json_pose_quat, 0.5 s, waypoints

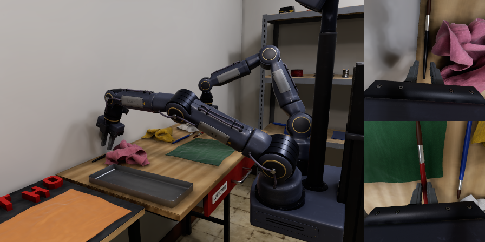R 491 -156 856, 1 0 -100, 100 -1 1, 11. L 752 258 857, 36 1 -93, -93 -4 -36, 26. Base. Camera -106 1013 1219, 52 -82 -24, -85 -53 -3
{"right": {"position": [0.491, -0.156, 0.856], "rotation": [0.002, 0.711, 0.703, 0.002], "gripper": 0.011}, "left": {"position": [0.752, 0.258, 0.857], "rotation": [0.129, -0.711, 0.679, -0.127], "gripper": 0.026}, "base": [0.000, 0.000, 0.000]}

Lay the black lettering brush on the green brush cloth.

{"right": {"position": [0.483, -0.068, 0.854], "rotation": [0.002, 0.708, 0.706, 0.002], "gripper": 0.008}, "left": {"position": [0.764, 0.265, 0.825], "rotation": [0.130, -0.711, 0.679, -0.128]}}
